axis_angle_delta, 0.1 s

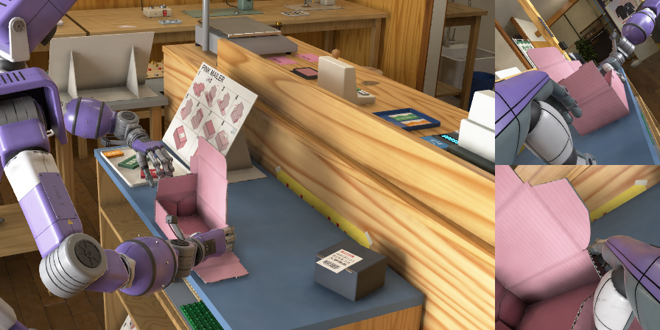R 481 -135 840, 12 93 -34, 99 -12 0, 96, tips -18 -15 112, 22 121 114, 5 115 124, -13 117 117. L 472 173 866, 11 -57 -81, -17 80 -58, 51, tips 15 -14 125, 21 -80 125, 4 -79 125, -13 -80 121. Base. Camera -124 -1613 1670, 41 83 -37, 90 -43 3

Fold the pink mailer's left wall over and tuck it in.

right position: 0.0 0.0 0.0; thumb: 0.1 1.0 0.4; index: 0.0 -0.2 0.2; middle: -0.1 -0.5 0.2; ring: 0.0 -0.8 0.3
left position: 0.0 0.1 0.4; rotation: -0.98 -0.19 0.01 4.2; gripper: 5.1; thumb: 0.0 0.0 0.0; index: 0.0 0.0 0.0
